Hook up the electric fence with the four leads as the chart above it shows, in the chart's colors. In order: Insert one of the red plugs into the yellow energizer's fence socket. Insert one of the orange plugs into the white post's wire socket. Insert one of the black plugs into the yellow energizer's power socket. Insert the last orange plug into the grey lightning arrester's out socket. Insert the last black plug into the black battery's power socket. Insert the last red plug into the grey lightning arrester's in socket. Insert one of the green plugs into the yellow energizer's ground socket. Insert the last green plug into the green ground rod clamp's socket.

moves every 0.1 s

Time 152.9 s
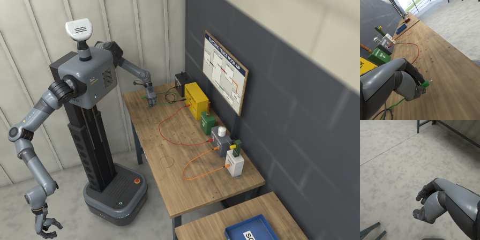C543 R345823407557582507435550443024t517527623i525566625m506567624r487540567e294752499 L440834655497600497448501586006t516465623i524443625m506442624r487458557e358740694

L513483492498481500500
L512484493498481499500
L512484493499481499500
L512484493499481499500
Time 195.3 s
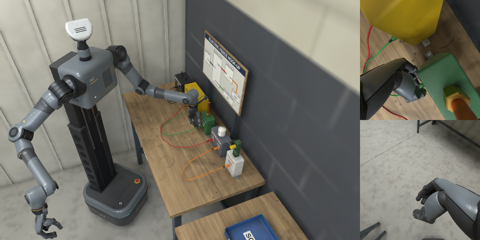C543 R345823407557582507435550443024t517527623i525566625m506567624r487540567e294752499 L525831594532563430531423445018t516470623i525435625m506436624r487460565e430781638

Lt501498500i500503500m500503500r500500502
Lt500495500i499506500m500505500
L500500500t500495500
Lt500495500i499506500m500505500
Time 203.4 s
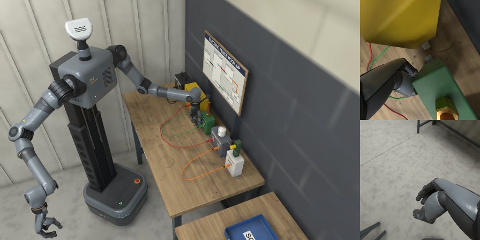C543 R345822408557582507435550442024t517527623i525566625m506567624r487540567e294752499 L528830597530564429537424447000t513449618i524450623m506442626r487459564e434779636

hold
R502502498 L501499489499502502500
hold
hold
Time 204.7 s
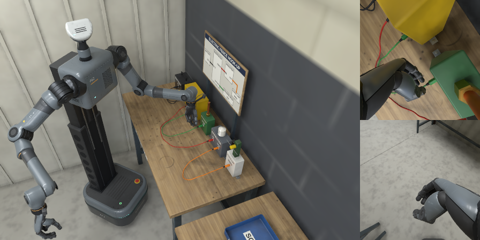C543 R344823407557582507435550443024t517527623i525566625m506567624r487540567e294753499 L518826594528564428535424445015t516468623i525437625m506436624r487460566e426783638

R502499501 L479496499500501499500
L486498499500501499500
L493499499
hold
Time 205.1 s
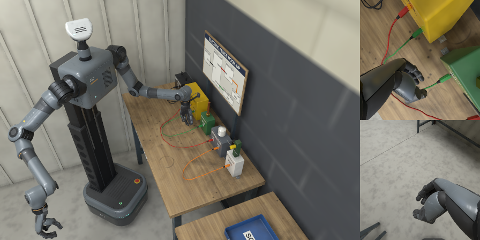C543 R345823407557582507435550443024t517527623i525566625m506567624r487540567e294753499 L511825594528564428533423445022t516473624i525434625m506434625r487460567e419786639

R499500500 L500500499
hold
L499499499
R499500500 L492494496501500499500e494502504
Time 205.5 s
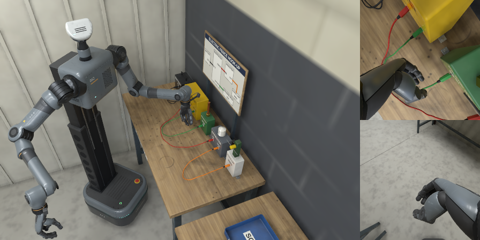C543 R345823407556582507435550443024t517527623i525566625m506567624r487540567e294753499 L511825594528564428533423445022t516473624i525434625m506434625r487460567e419786639

L486490494501499498500e489502509
L489492496e492501508
hold
R499500500 L500500499
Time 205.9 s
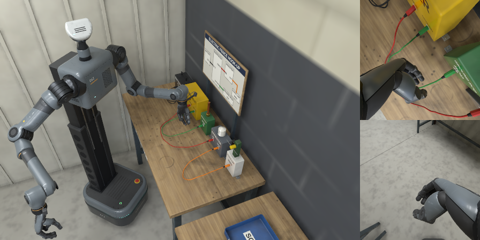C543 R345823407557582507435550443024t517527623i525566625m506567624r487540567e294753499 L507822593530564429533423445022t516473624i525434625m506434625r487460567e416786641

hold
hold
R500500500
L501500501
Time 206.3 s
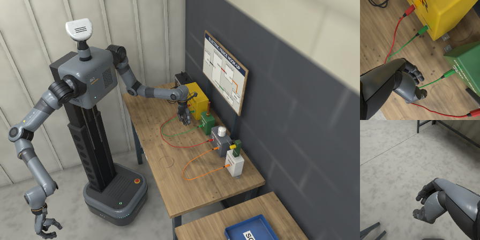C543 R345823407557582507435550443024t517527623i525566625m506567624r487540567e294752499 L507822592530564429533423445022t516473624i525434625m506434625r487460567e417786641

L506502503
R501499501 L512504504
L516506504
L517507505
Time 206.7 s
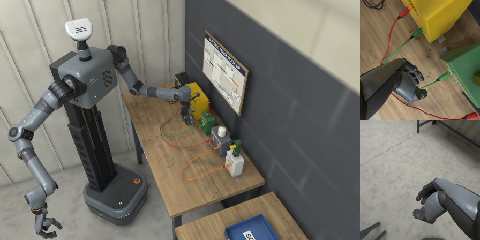C543 R345823407557582507435550443024t517527623i525566625m506567624r487540567e294752499 L512824594530564429533423445022t516473624i525434625m506434625r487460567e420785641

L518507505
L517507505
L517507504
R500500500 L517508502501499499500
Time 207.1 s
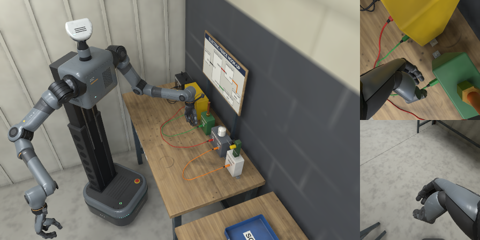C543 R345823407557582507435550443024t517527623i525566625m506567624r487540567e294752499 L520827595530564429533423445022t516473624i525434625m506434625r487460567e426783640

L516510499501499498500
L514509497501500497500
L510507497
L505504498501500498500
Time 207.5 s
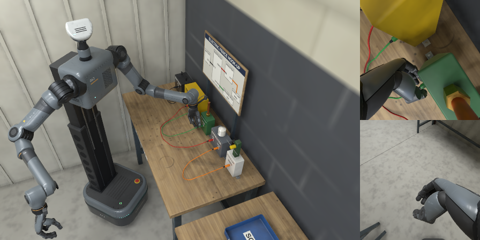C543 R345823407557582507435550443024t517527623i525566625m506567624r487540567e294753499 L525831594532564430531423444022t516473624i525434625m506434625r487460567e430781638

hold
hold
hold
hold
Lt500494500i499507500m500505500
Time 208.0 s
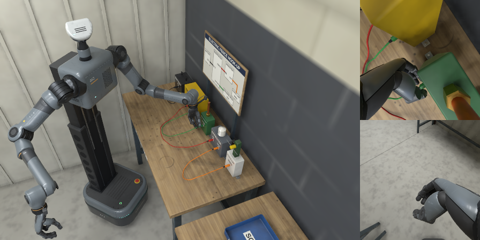C543 R345823407557582507435550443024t517527623i525566625m506567624r487540567e294753499 L526831594533564430530423444022t516473624i525434625m506434625r487460567e430781638

hold
Li499507499m500505500
L500500500t500495500i499508499m500506500
R500500500 Lt501500500i500502500m500505500
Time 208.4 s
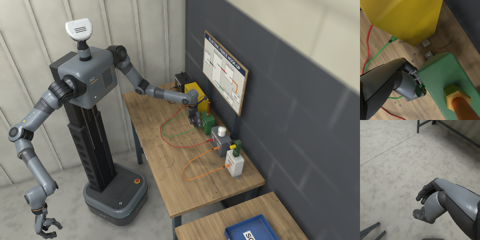C543 R345823407557582507435550443024t517527623i525566625m506567624r487540567e294752499 L525831594533564430530423444010t516468624i525441625m506441625r487460567e430781638

Lm500506500
Lm500506499
Lt500498499i500503499m500501499
Lt500493499i500505499m500501499r500500499
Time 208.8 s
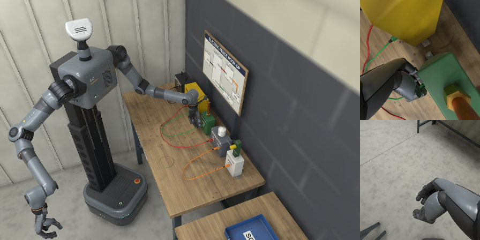C543 R345823407557582507435550443024t517527623i525566625m506567624r487540567e294753499 L525831594533564430530423444010t517469624i524442625m506444625r487460567e430781638

Lt501489497i499506498m500502498r500500497
Lt501487497i499507498m500504498
Lm500505498r500500497
Li499508497r500500497
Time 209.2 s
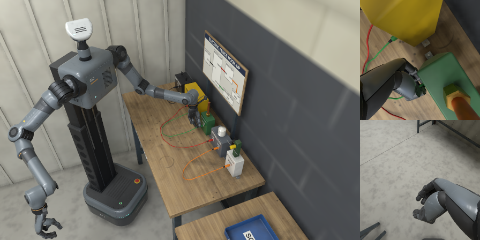C543 R345823407557582507435550443024t517527623i525566625m506567624r487540567e294753499 L526831594533564430530423444007t516467624i524442625m506444624r487460564e430781638

Lr500500497
Lr500500497
hold
Lr500500497
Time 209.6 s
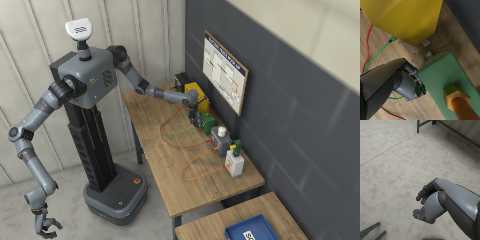C543 R345823407557582507435550443024t517527623i525566625m506567624r487540567e294753499 L526831594533564430530423444007t516467624i524442625m506444625r487460560e430781638

Lt503476491i499514495m500510495r500499498
Lt506461480i498522490m500518490
Lt509452469i498528485m500523485r500499499
Lt509452469i498528485m500524484r500499499
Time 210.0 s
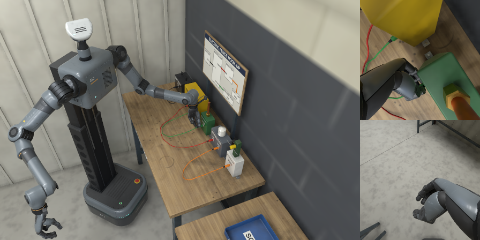C543 R345823407557582507435550443024t517527623i525566625m506567624r487540567e294753499 L526831594533564430530423444005t516465623i524443625m506445624r487459558e430781638

Lm500524485
L500500500t509452470i498529485r500499499
Lm500525485r500499499
hold
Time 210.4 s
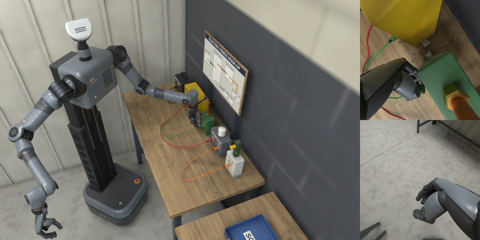C543 R345823407557582507435550443024t517527623i525566625m506567624r487540567e294753499 L526831594533564430530423444004t515465623i524443625m506445625r486457557e430781638

Lt510452469i497530484m500525484
L500500500500500501500
L500499500499500502500
L500499500499500502500
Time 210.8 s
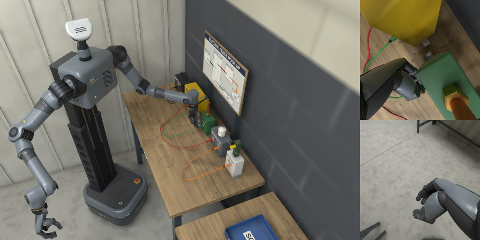C543 R345823407557582507435550443024t517527623i525566625m506567624r487540567e294753499 L526831594531564430531423444004t515465623i524443625m506445625r486457557e431781638

L500499500499500502500
L501499501
L504499502
L508499503
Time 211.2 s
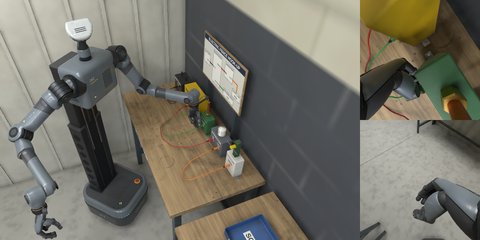C543 R345823407557582507435550443024t517527623i525566625m506567624r487540567e294753499 L526831594530564429533423445004t514465623i524443625m506445625r486457557e432780637

L510498504501499499500
L511498504501499498500
L511498504
R503499501
